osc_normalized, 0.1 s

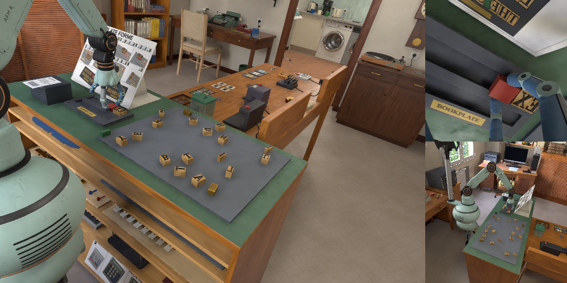R 153 -492 896, 0 -6 -100, -100 1 0, 93, tips 0 -111 126, 23 13 147, -23 13 148. Base. Camera -731 181 1412, 42 -75 -51, -81 -56 14

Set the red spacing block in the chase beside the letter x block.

[-0.007, -0.001, -0.007, 0.043, -0.005, 0.000, -0.10, 0.000, 0.000, 0.000, 0.000, 0.000, 0.000, 0.000, 0.000, 0.000, 0.000, 0.000, 0.000]
